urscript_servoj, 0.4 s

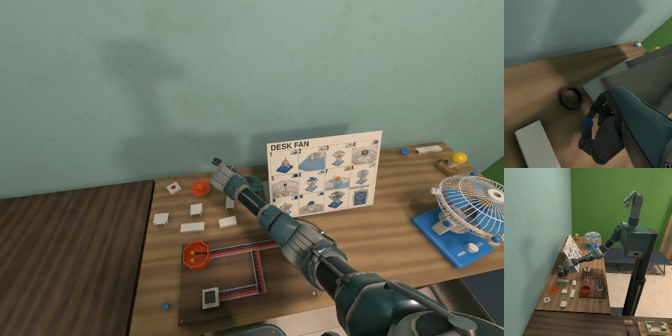R joints 35 4 -42 64 -11 -97 100, 595 -96 19, 1 1 -100, 37 -93 0, 4, tips 17 33 106, 18 60 107, 6 45 63, -10 42 57, -22 41 52. Torso joints 804. Base. Camera 131 -18 723, 65 -12 -75, -19 -98 0
servoj([0.6160, 0.0738, -0.7252, 1.1158, -0.1913, -1.6865, 1.7528])
rq_move(245)
set_thumb([0.017, 0.033, 0.106])
set_index([0.018, 0.060, 0.107])
set_middle([0.006, 0.045, 0.063])
set_ring([-0.010, 0.042, 0.057])
set_little([-0.022, 0.041, 0.052])
set_torso([0.804])
set_base([0.000, 0.000, 0.0000])

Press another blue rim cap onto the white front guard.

servoj([0.7006, -0.0427, -0.8406, 1.1221, -0.1481, -1.8471, 1.8379])
rq_move(255)
set_thumb([0.018, 0.041, 0.102])
set_index([0.019, 0.053, 0.104])
set_ring([-0.010, 0.043, 0.056])
set_little([-0.021, 0.041, 0.051])
set_base([0.000, 0.000, 0.0001])
